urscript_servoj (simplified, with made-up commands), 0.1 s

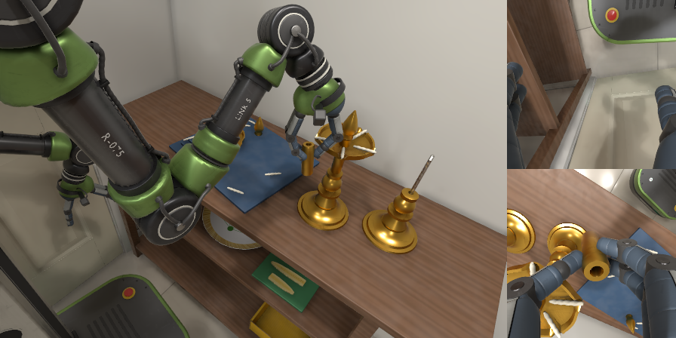R joints 2 10 130 -32 -107 -156, 475 -305 1075, -3 -8 -100, -68 73 -4, 13, tips 0 -15 143, 12 14 145, -12 16 146. L joints -10 -35 100 0 -95 0, 159 206 677, 17 -3 -98, -97 17 -17, 126, tips 0 75 145, 12 -74 147, -12 -74 147. Torso joints 674. Base. Camera 30 -569 1466, 55 51 -67, 72 -69 7
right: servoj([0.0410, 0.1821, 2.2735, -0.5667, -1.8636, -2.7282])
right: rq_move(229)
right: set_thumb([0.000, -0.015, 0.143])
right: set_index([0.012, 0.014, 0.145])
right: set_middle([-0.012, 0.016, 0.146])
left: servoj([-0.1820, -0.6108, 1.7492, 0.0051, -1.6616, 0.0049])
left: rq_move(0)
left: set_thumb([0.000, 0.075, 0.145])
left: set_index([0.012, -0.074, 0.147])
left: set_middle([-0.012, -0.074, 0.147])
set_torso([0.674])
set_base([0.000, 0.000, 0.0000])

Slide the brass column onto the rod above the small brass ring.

right: servoj([0.2065, 0.3437, 2.1569, -0.4738, -1.8585, -2.8748])
right: rq_move(255)
right: set_thumb([0.000, 0.009, 0.131])
right: set_index([0.012, -0.006, 0.137])
right: set_middle([-0.012, -0.009, 0.135])
set_base([0.000, 0.000, -0.0001])
